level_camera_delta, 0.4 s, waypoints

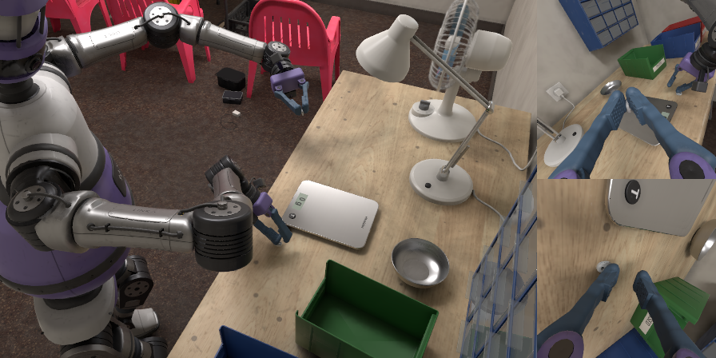R 23 883 670, 61 74 -28, 68 -67 -31, 21. L 77 693 930, 30 12 -95, -95 14 -28, 2. Camera 1823, -1 71 70, 100 1 0

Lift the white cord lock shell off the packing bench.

R493510504500500500500 L500500500500500500498
